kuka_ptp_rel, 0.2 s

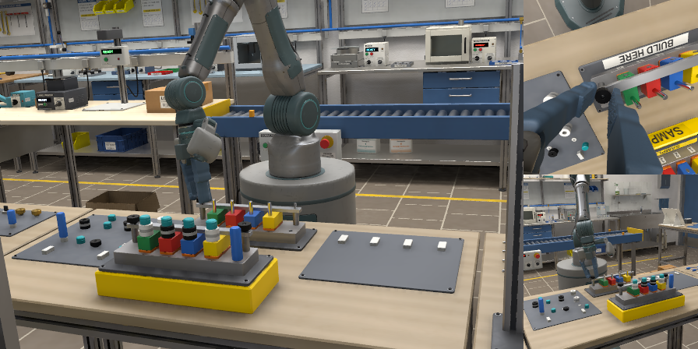R joints 29 14 128 15 37 3, 406 -164 83, 10 12 -99, 68 72 15, 24. Torso joints 115. Base. Camera 1765 272 496, -95 -20 -25, -19 98 -6

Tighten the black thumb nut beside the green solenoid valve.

PTP_REL {A1 -0.92, A2 -1.14, A3 1.76, A4 -2.41, A5 -4.61, A6 26.90}
GRIP(12.8)
